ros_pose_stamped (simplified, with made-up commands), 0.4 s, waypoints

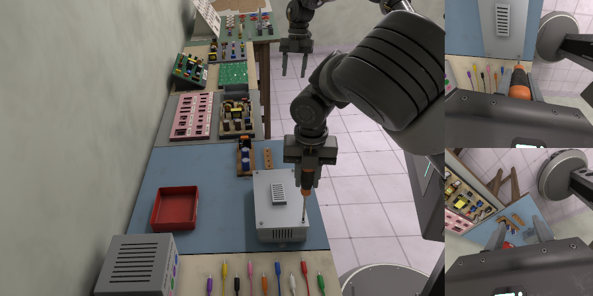R 478 -412 233, 4 34 -94, -99 12 0, 55. L 388 127 220, 1 0 -100, -100 -10 -1, 29. Camera 372 720 782, 27 -74 -61, -96 -27 -10
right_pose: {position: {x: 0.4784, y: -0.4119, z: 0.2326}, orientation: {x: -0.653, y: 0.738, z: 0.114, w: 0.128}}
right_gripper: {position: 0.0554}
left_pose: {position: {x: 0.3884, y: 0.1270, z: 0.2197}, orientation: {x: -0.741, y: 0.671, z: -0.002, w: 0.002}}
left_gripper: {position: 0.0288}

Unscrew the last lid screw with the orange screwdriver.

right_pose: {position: {x: 0.4783, y: -0.4120, z: 0.2322}, orientation: {x: -0.653, y: 0.738, z: 0.114, w: 0.128}}
left_pose: {position: {x: 0.3887, y: 0.1265, z: 0.2171}, orientation: {x: -0.445, y: 0.895, z: -0.003, w: 0.000}}
left_gripper: {position: 0.0002}
